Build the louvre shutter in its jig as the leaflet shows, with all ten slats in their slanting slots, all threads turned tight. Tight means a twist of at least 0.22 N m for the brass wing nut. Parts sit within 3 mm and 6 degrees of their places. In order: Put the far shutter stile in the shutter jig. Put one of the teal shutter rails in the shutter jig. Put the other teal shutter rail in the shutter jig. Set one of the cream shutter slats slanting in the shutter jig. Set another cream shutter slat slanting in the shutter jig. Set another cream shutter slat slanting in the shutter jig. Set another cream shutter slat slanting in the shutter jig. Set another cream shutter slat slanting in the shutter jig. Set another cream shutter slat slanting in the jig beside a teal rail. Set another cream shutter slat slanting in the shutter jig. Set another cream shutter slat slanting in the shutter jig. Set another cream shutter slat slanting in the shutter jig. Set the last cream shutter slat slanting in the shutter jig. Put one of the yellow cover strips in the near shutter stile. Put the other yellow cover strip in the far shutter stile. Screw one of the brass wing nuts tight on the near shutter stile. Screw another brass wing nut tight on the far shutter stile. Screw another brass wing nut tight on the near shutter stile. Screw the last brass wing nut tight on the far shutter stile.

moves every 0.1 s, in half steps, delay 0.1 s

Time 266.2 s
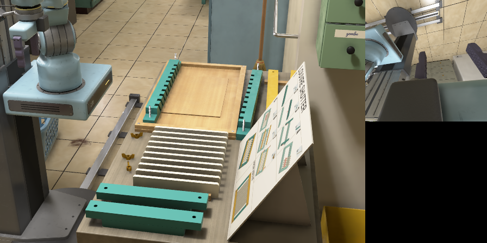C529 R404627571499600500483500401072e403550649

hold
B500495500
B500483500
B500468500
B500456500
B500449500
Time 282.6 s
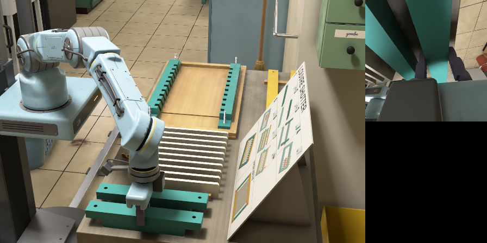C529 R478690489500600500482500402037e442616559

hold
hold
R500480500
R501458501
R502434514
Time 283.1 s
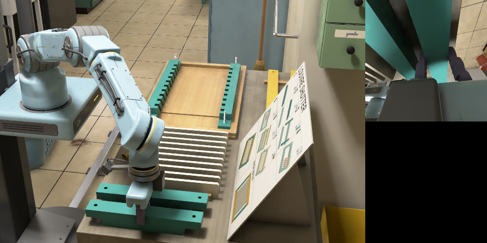C529 R478687490500600500482500402037e442613560

R506426536
R513444564
R518472587
R520490601
R522490616
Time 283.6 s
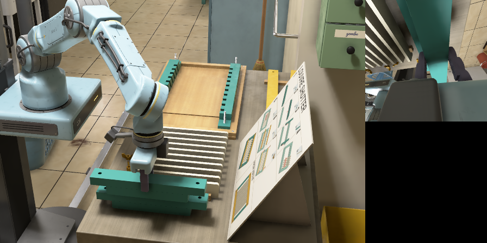C529 R481675505500600500482500402037e443593574

R525490624
R525492627
R526492628
R525492624
R523492625
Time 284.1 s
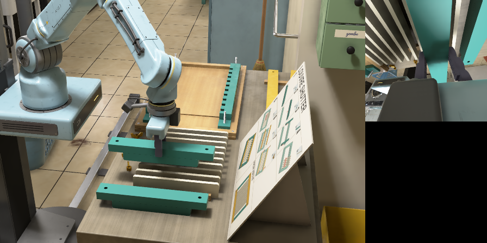C529 R489673540500600500482500402037e444576595

R523492625e506464577
R526492626e506468577
R526492628e501472572
R523492625e497476568
R525492627e499480566
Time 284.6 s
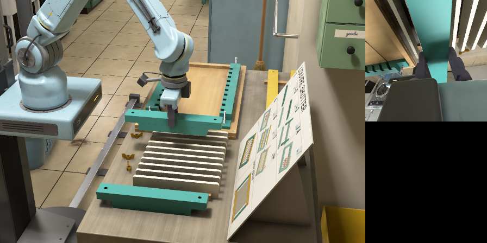C529 R496671575500600500482500402037e444567615

R525492624e500484565
R525492624500498500500
R523492625
R526492628
R525492624
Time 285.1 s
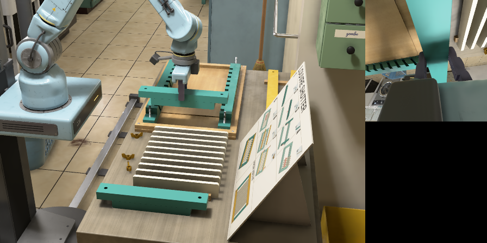C529 R503669609500600499483499401037e444564633

R526492628
R523492628
R523492625
R526492628
R526492626
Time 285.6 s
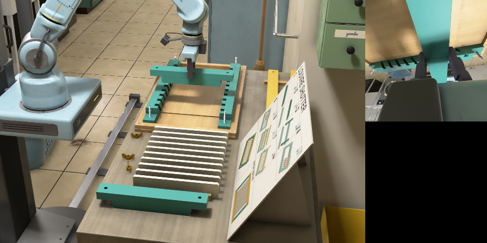C529 R510667645500600499483499402037e446565649

R525492627
R523492628
R525492624
R525492624
R525492624
